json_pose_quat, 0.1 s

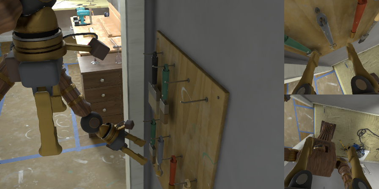R 362 -49 1581, 0 0 -100, 0 -100 0, 100. L 569 333 1173, 78 -9 -62, -12 -99 0, 80. Camera 436 -440 1846, 15 86 -49, 99 -17 0
{"right": {"position": [0.362, -0.049, 1.581], "rotation": [0.001, 1.000, 0.000, -0.001], "gripper": 0.100}, "left": {"position": [0.569, 0.333, 1.173], "rotation": [0.024, 0.899, -0.054, 0.435], "gripper": 0.080}}

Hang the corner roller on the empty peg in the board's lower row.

{"right": {"position": [0.363, -0.049, 1.581], "rotation": [0.001, 1.000, 0.000, 0.000]}, "left": {"position": [0.530, 0.338, 1.175], "rotation": [0.024, 0.899, -0.054, 0.433]}}
